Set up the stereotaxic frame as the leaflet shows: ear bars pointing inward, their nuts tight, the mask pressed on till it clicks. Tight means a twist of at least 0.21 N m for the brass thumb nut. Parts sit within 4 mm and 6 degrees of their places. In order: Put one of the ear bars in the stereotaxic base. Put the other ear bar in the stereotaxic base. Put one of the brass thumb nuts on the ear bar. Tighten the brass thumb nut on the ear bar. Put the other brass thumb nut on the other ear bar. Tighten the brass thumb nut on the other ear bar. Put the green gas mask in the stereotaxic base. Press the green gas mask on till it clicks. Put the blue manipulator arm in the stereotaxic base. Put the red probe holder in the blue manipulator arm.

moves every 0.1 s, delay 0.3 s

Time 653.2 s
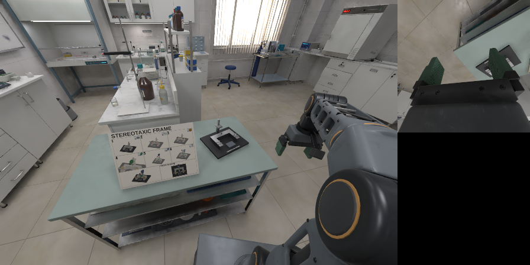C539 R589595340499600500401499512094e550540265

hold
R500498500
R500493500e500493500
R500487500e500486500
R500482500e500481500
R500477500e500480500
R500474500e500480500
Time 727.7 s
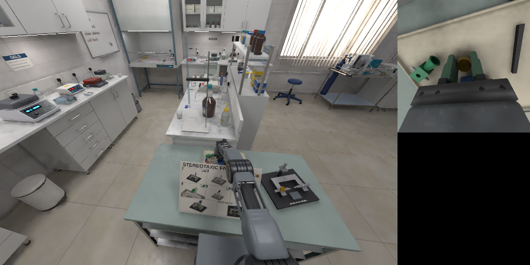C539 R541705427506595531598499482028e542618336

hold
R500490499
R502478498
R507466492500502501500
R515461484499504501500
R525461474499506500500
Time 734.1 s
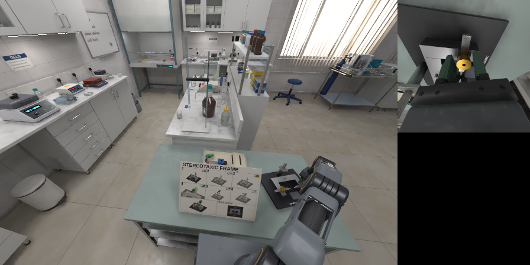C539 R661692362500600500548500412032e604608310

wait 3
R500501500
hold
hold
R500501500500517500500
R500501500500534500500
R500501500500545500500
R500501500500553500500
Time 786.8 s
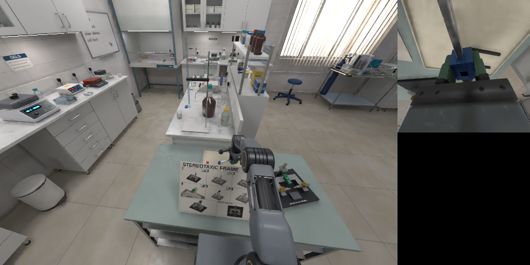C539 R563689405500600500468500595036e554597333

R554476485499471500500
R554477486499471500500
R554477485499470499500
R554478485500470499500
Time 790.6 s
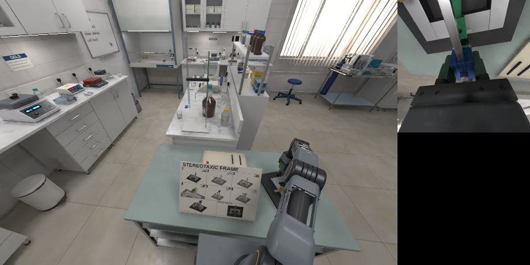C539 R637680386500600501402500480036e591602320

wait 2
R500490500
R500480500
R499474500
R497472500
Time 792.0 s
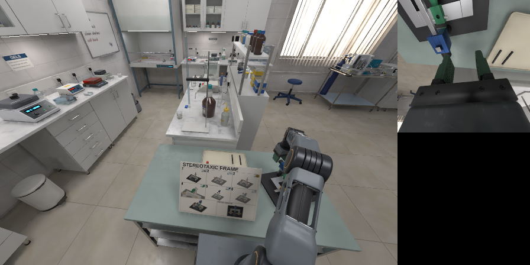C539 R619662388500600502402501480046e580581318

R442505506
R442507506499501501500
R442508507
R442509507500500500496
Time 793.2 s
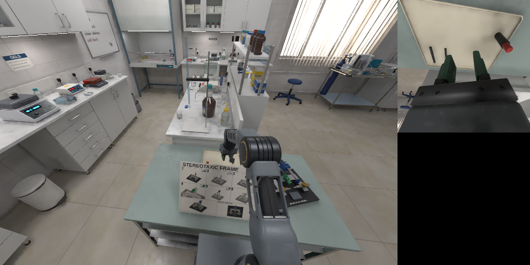C539 R541671396500600500402500481038e544575324

R472510503
R483508502
R492505501
hold
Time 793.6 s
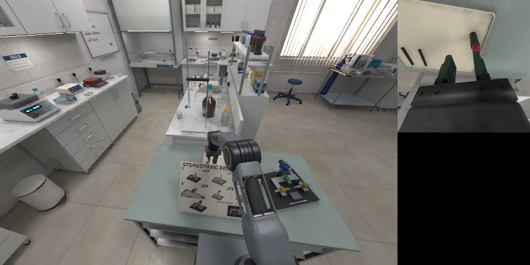C539 R520677398500600500402500481038e533582327

R500500500
hold
R500501500
R499507500
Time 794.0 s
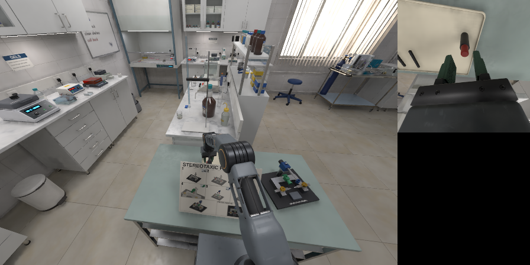C539 R515679399500600500402500481038e531585328

R498514499
R499517500
R500516500
R500515500
R500512500
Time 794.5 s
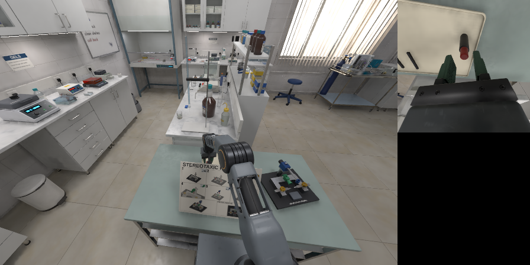C539 R514682398500600500402500481038e530587328

R500507500
hold
hold
R500500500499500500462
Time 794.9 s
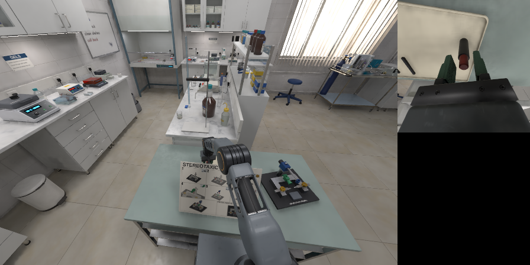C539 R514689398500600500402500481038e530591330

hold
hold
hold
hold
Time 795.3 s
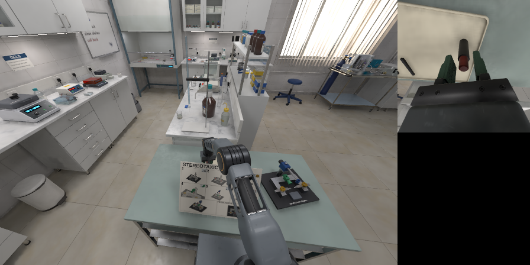C539 R514689398500600500402500481038e530591330

hold
hold
hold
hold
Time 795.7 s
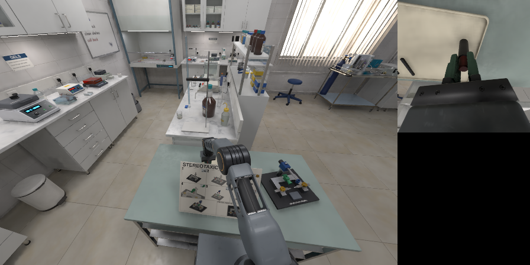C539 R514689398500600499402500481017e530591330

hold
R500490500
R500480499
R500473499
R500470500
R501468500
R503468499
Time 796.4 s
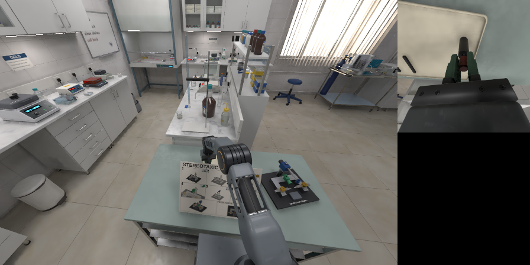C539 R514685398500600500402500481017e530588329

R512465496
R524463492
R539467488
R550474484
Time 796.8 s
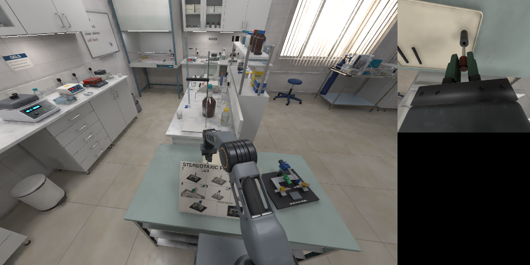C539 R515671398500600500402500481017e531580326

R556481483
R558486482
R559490482
R559492482
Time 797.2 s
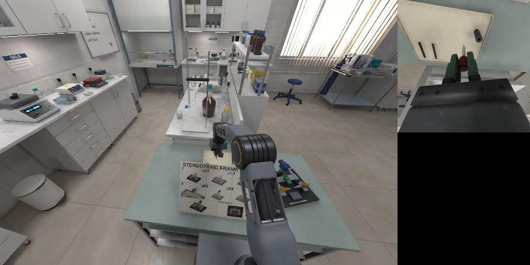C539 R531657393499600500402499481017e539568318

R560494481
R560496481
R560498482500500499500
R560499482
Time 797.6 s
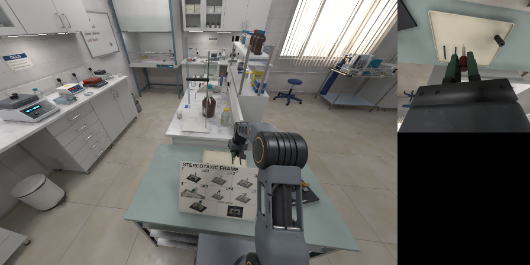C539 R557652386499600500402499481017e551560311

R560500481
R559500481
R559501482
R560503482
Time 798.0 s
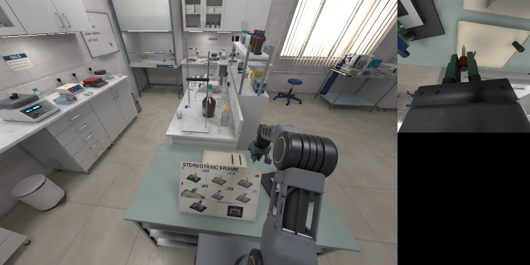C539 R583650378499600500402499481017e561558307

R560504482
R558504482
R553505483500499499500
R546506485
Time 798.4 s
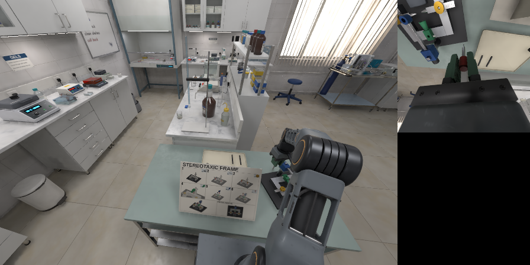C539 R610651369499600500402499481017e573561304

R537506489
R527506492
R517508495
R509509498
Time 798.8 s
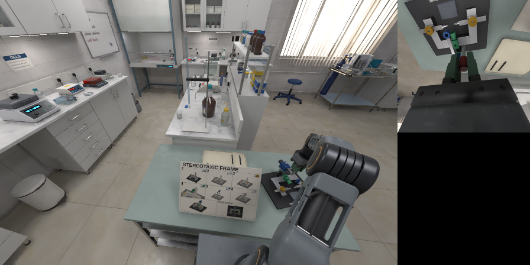C539 R633653362500600500402500480017e584566303

R503506499
hold
R500499500
hold
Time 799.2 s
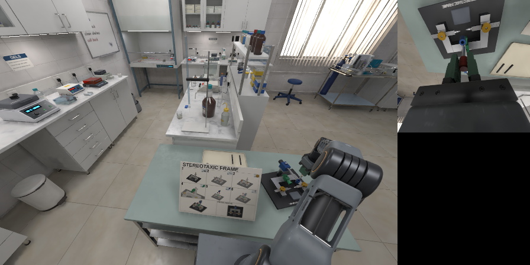C539 R642657360500600500402500480017e589571303

hold
hold
R500501500
R501503499
R501504499
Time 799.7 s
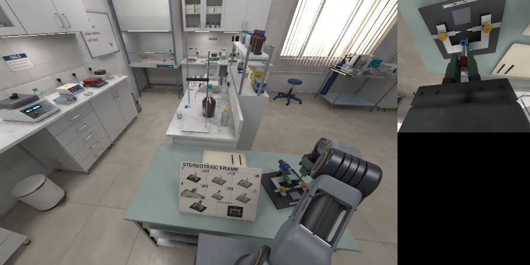C539 R642657360500600500402500480017e589571303

R500505500
R500510500
R500515500
R500516500
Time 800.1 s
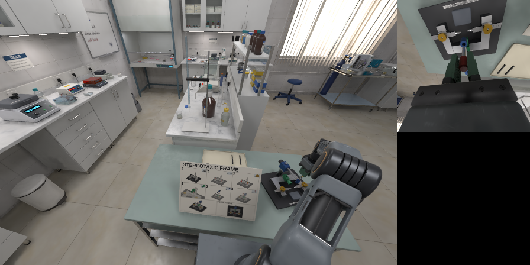C539 R643658359500600500402500480017e590571303

R500515500
R500514500
R500512500
R500510500
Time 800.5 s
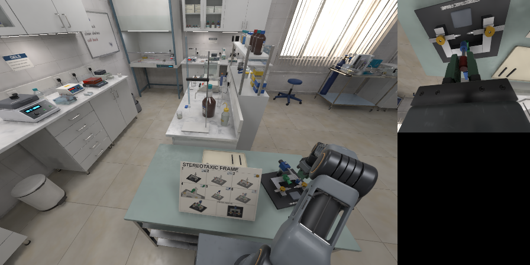C539 R643664359500600500402500480017e591574305

R499510500
R499510500
R500509500
R500505500
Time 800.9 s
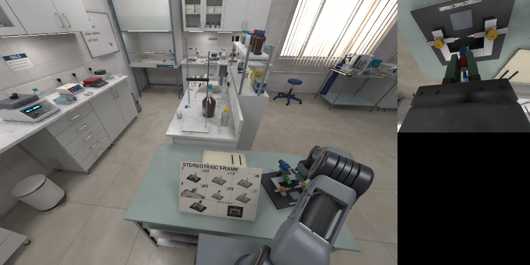C539 R643670359500600500402500480017e592576306

hold
hold
R500500500500500500511
hold
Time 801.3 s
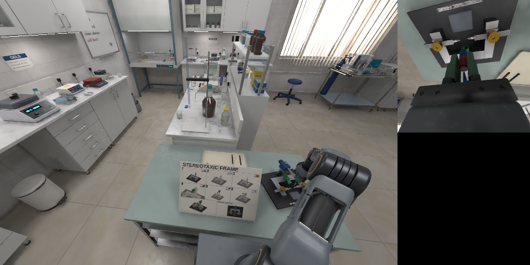C539 R642673359500600500402500480017e593578307

hold
hold
hold
hold
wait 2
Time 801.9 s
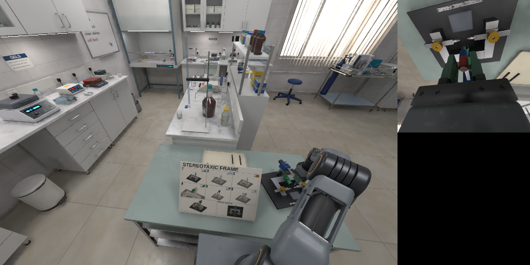C539 R642673359500600500402500480028e593578307

R500492500
R500484500
R498478498
R496475496500500500510
R490474489
R482474482499500500520
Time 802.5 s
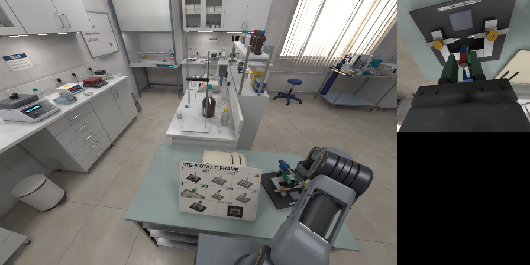C539 R642669359500600500402500480028e592576306

R478474478
R477475476500500501524
R477479476
R478483478500500500510
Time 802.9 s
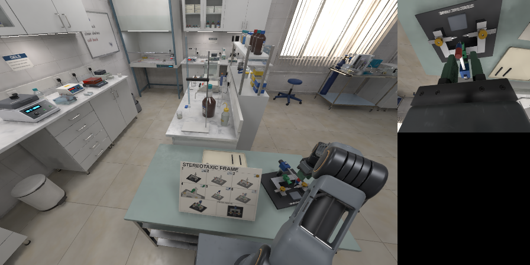C539 R638658355500600500402500480032e587566301

R483491483
R489498489
R495501495
hold
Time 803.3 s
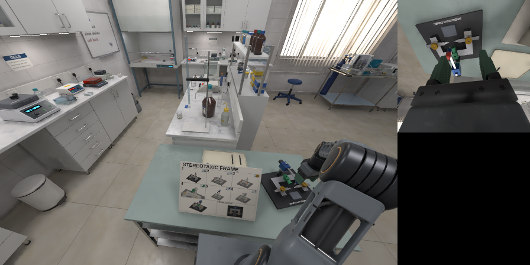C539 R628649344500600501402500480060e578554291

hold
hold
hold
hold
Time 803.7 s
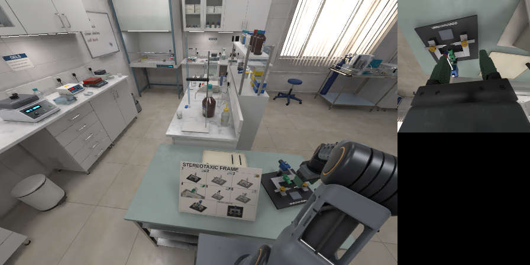C539 R625648341500600500402500480060e576552289

hold
hold
hold
hold
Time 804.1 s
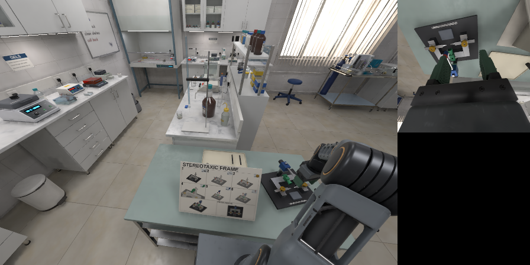C539 R625648341500600500402500480060e576552289

hold
hold
hold
hold
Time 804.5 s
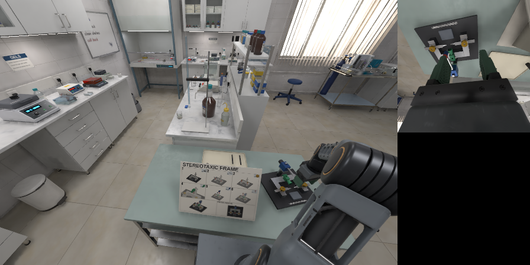C539 R625648341500600500402500480060e576552289

done
